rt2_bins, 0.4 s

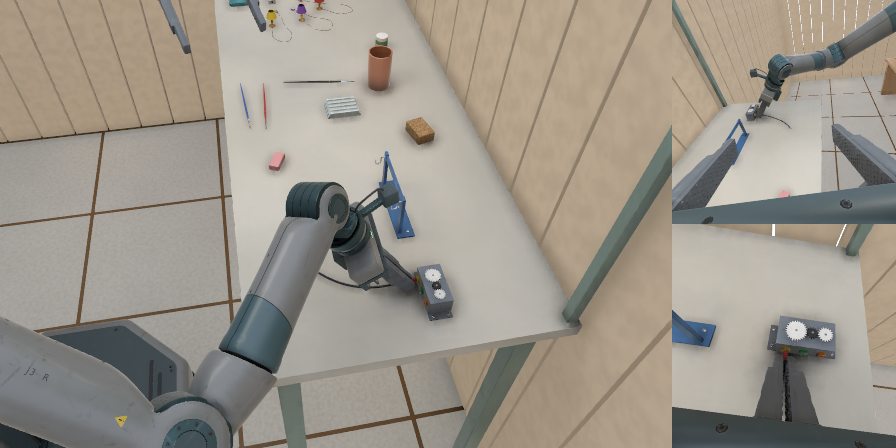R 748 -122 820, 56 0 -83, 0 -100 0, 4. L 503 270 1085, 25 -87 -43, -97 -26 -6, 128. Camera 530 -636 1599, 12 64 -76, 98 -19 0

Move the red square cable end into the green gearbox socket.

0 120 128 128 128 128 128 255 128 128 128 128 128 128 0
